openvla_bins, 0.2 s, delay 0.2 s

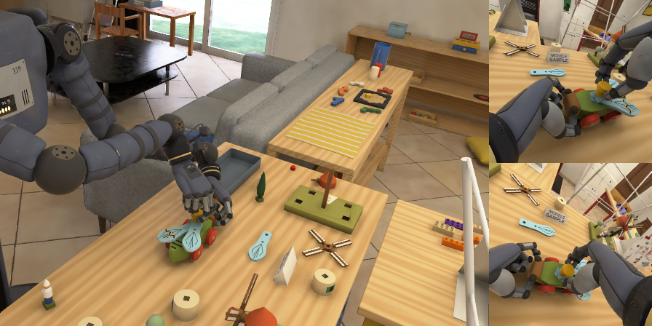R -120 124 1161, -12 87 48, 71 42 -57, 24, tips 15 27 124, 24 67 125, 6 66 125, -10 40 64, -21 39 58. L -104 161 1238, -42 83 -36, -89 -30 34, 26, tips 16 -21 107, 16 -78 108, 6 -45 62, -10 -43 56, -22 -42 51. Camera 781, 11 -87 -49

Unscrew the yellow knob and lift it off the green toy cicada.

128 127 127 136 68 93 24 128 129 127 128 127 127 128 127 127 128 128 127 128 128 127 128 128 128 128 128 128 28 128 128 128 128 128 128 128 128 128 128 128 128 128 128 128
